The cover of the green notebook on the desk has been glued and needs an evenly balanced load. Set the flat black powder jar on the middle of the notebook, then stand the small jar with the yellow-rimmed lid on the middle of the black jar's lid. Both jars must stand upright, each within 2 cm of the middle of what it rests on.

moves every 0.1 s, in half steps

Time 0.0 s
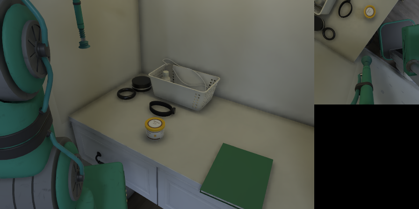C533 R443565422500600500518500402040e450478326

R501498498
R504502505500498500500
R508508513500492500500
R515518532500486500500
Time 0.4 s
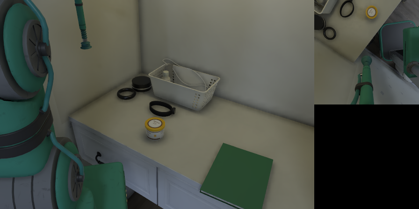C533 R444566424500600500522500402040e450478328

R525526553500482500500
R531536566500480500500
R530538570502478501500
R531540573503478499500
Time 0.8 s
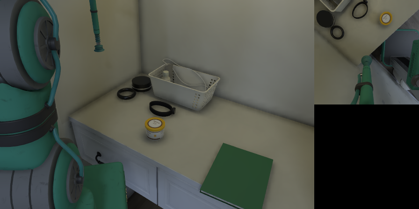C533 R450574439500600499537499407040e450481342

R534544575503480499500
R536548576503480499500
R536550579503478499500
R536550579503478499500
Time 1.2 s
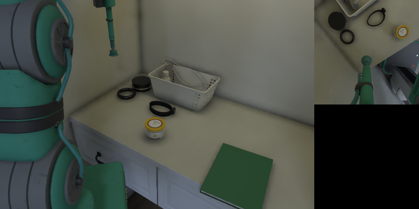C533 R458586457500600499551499414040e453489360

R534552580503478499500
R535554578503478499500
R535556578503478499500
R533558577503480499500
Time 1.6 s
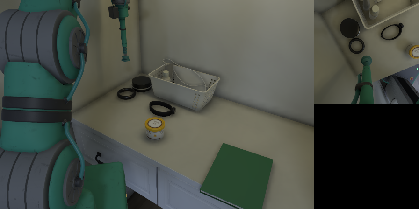C533 R466598475500600499565500424040e456502378

R534560575503480499500
R532558571503480499500
R528556566503480499500
R525556560503482499500
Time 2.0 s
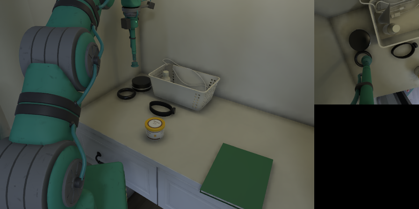C533 R472612490500600499576500435040e460520394

R525556553503484499500
R521556548503488499500
R518554538503490499500
R513550528502492501500
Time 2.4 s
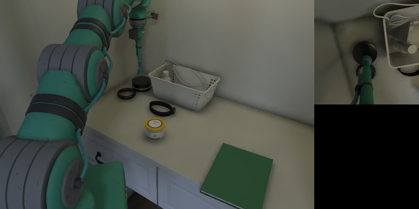C533 R476625500500600500581500442040e463539404

R506536516
R502524508
R501510503501500498500
hold
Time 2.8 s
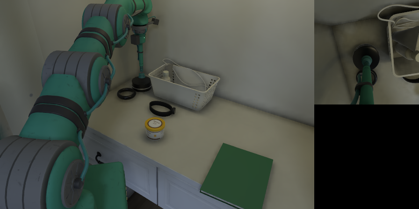C533 R477630502500600500582500443040e464546407

hold
hold
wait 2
R501496496
R499494494
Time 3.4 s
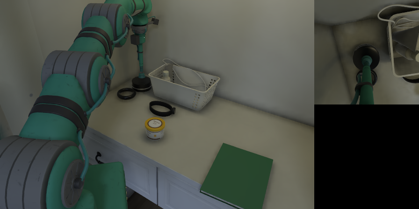C533 R477630502500600500582500443040e464545407

hold
hold
hold
R498510499
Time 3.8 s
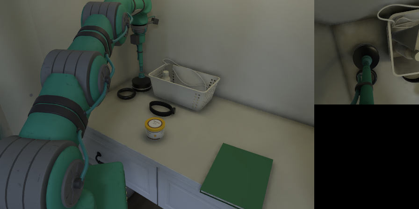C533 R477629502500600500582500443040e464545406

R497520498
R495526497
R498522499
R499518497
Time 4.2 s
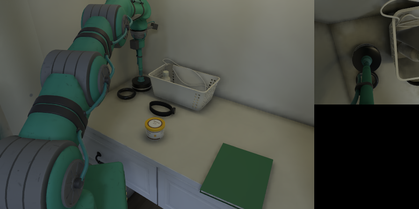C533 R476635502500600500582500443040e463546407

R501512498
hold
hold
R499500497500500500460
hold
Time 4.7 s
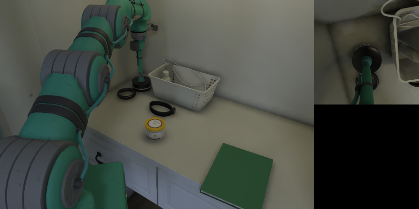C533 R476636502500600500582500443040e463547407

hold
hold
hold
hold
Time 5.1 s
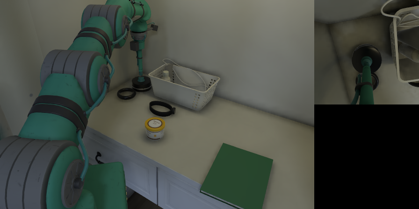C533 R476636502500600500582500443000e463547407

R501500498
hold
hold
R501488498
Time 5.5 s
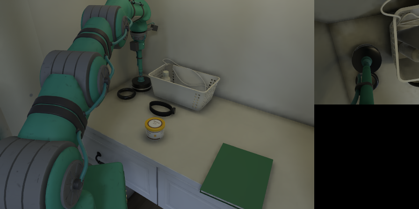C533 R476636501500600500582500443000e463547407

R499470497
R493444493
R484428485
R474434471
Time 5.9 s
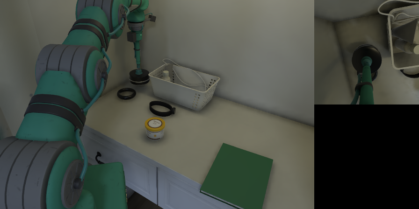C533 R473624499500600500582500443000e462540405

R469450460
R470462451
R474474442
R478484435
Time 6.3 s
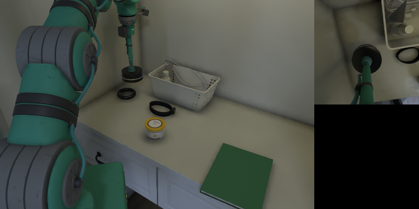C533 R467617488500600501582500443000e458522395

R485490428
R496494418
R505496412
R519496407
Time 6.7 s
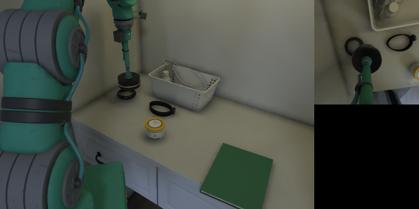C533 R466616469500600501582500443000e457506382

R530494400
R542494401
R550492403
R556492408
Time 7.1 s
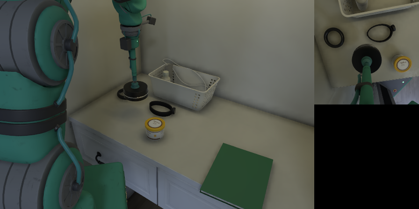C533 R476615448500600501582501443000e460495365

R561490411
R566490414
R570490417
R570490419
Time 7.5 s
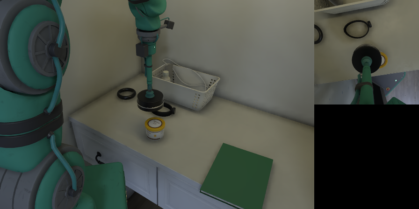C533 R491613429500600501582501443000e463488352

R572490420
R575490423
R579492425
R580492426
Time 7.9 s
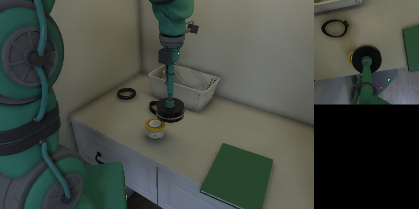C533 R507612412499600501582501443000e466485341

R581494429
R581496429
R582498430
R584500431
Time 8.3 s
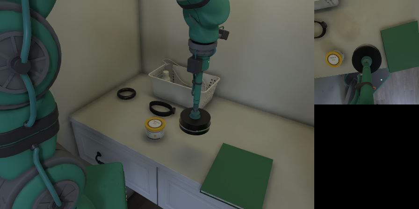C533 R525611396499600501582501443000e470484335

R584504431
R584512431
R583520433
R578532437
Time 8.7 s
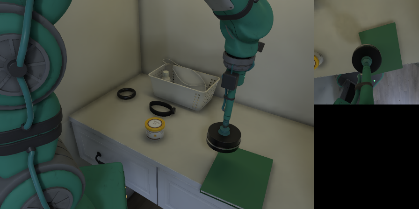C533 R543615381499600500582501443000e478486333

R570546441
R553558453
R532564466
R515554481
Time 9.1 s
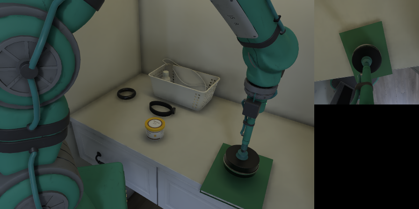C533 R553628372500600500582500443000e488490334

R506540492
R501526498
R500516500
hold
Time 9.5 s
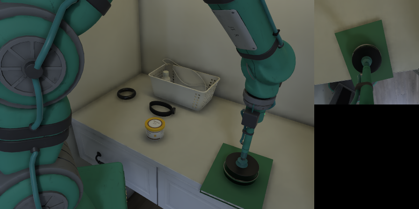C533 R554632371500600500582500443000e491492336

hold
R500504500500500500530
hold
hold
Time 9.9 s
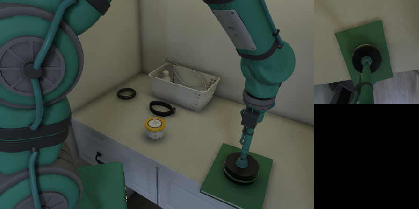C533 R554632371501600500582500443000e491492336

hold
hold
hold
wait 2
R497488501
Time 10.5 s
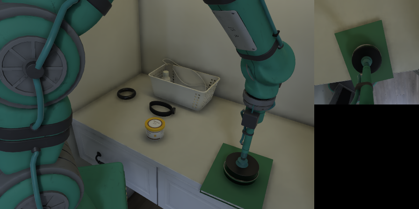C533 R554633371500600500582500443040e491492336

R493476503
R478460514
R462446528
R446444541
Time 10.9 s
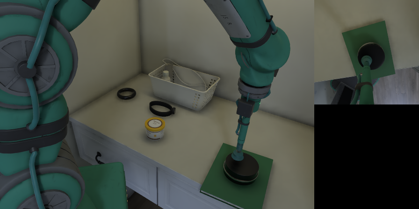C533 R549625375501600500582499443040e485489334

R431452550
R424462557
R421472558
R420480560
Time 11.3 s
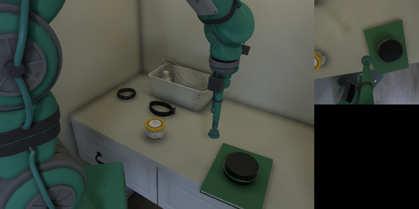C533 R533617387501600499582499443040e474485334

R420484560
R420490560
R419498561
R419504561
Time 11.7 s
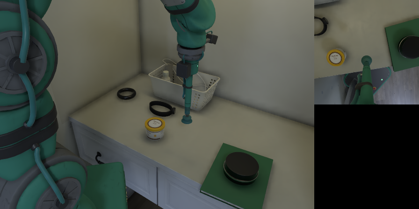C533 R515615401501600499582498443040e468484336

R421512561
R426522557
R434530550
R447534537
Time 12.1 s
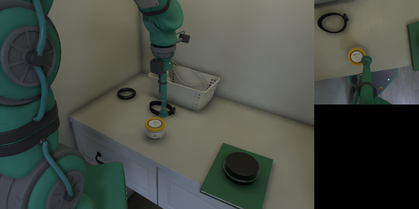C533 R499620413501600499582498443040e465486343

R463534526
R478526514
R490518508
R496508502
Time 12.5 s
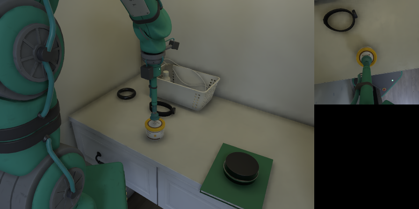C533 R493626418501600499582499443040e465489348

hold
hold
hold
R501510496
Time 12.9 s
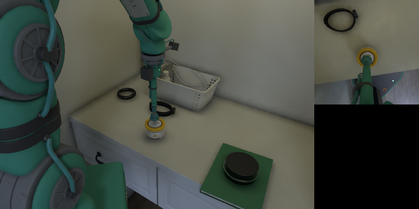C533 R493626418500600500582500443040e465489348

R502520494
R503524495
R502522497
R499518497
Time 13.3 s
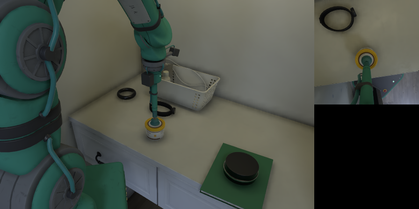C533 R493631417500600500582500443040e466490351

R500512500
hold
hold
R499500497500500500460
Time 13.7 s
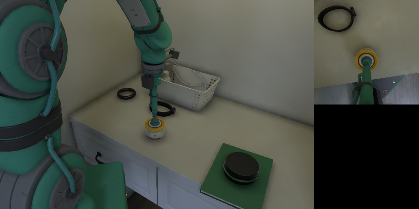C533 R493633417500600500582500443040e466491352

hold
hold
hold
hold
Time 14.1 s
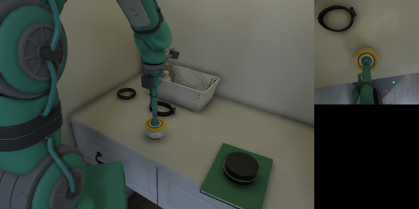C533 R493633417500600500582500443000e466491352

hold
hold
hold
R503486499
R504470498
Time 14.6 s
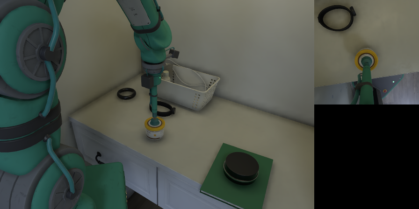C533 R493631417500600500582500443000e466491351

R512442493
R523422484
R543416468
R560424456
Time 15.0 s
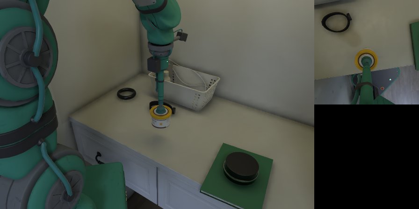C533 R500615412500600501582500443000e464486342

R574440446
R581458439
R587472438
R588482436
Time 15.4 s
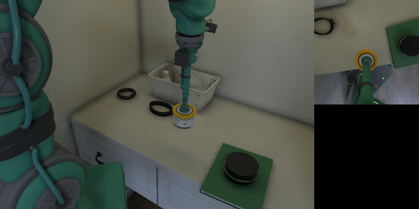C533 R518607399500600501582501443000e466483333

R589490434498500499500
R589498434
R589506434
R589512434
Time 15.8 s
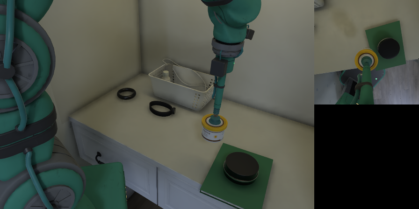C533 R537607384499600501582501443000e472483331

R586522439
R575530444
R559536458
R540538472
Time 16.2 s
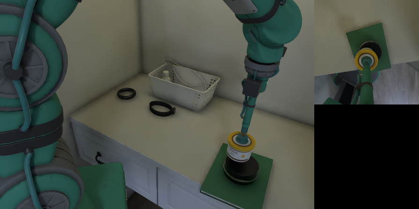C533 R552614373499600500582501443000e481486331

R522532486
R509522494
R504514498
R501510498
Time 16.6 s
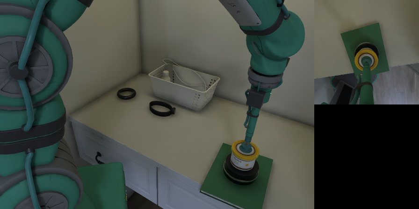C533 R554619372500600500582500443000e485488332

Re509494504
hold
hold
hold
R502502501500500500530
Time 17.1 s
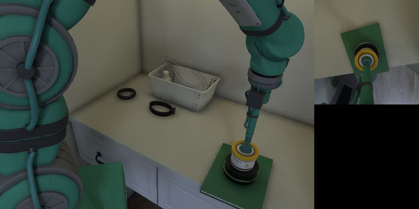C533 R554619372500600500582500443000e485488332

hold
hold
hold
hold
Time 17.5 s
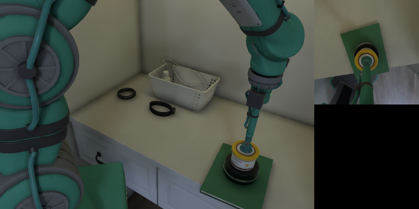C533 R554620372500600500582500443040e485488333

hold
hold
hold
R498492499
R497478498
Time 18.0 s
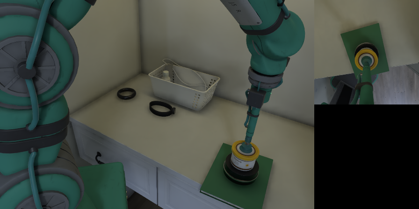C533 R554618372500600500582500443040e485488332

R495458497
R492440494
R482424488
R470418480
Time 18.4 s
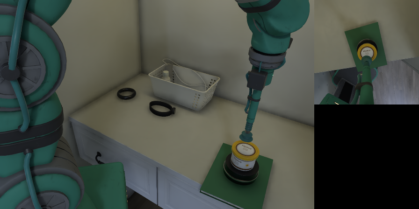C533 R551605370501600500582500443040e478484328

R462428477
R462446477
R471464483
R481480490
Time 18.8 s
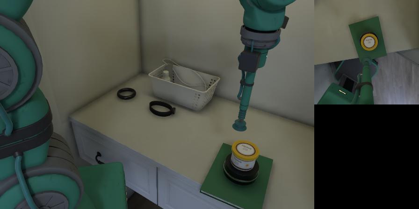C533 R544594366501600500582499443040e467480322

R492490494
hold
hold
hold
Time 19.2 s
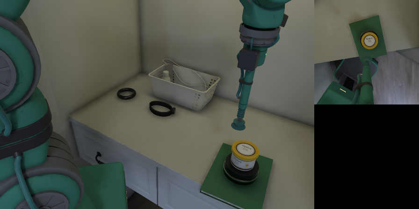C533 R543593366500600500582500443040e466480321

hold
hold
R500500500
hold
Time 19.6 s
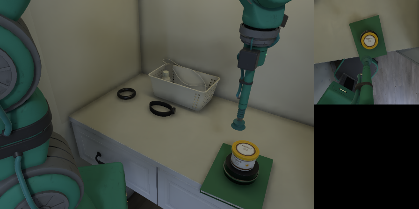C533 R543594366500600500582500443040e466480321

hold
hold
hold
hold
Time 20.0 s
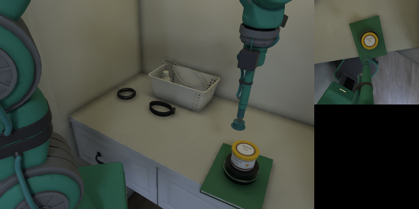C533 R543594366500600500582500443040e466480321

done
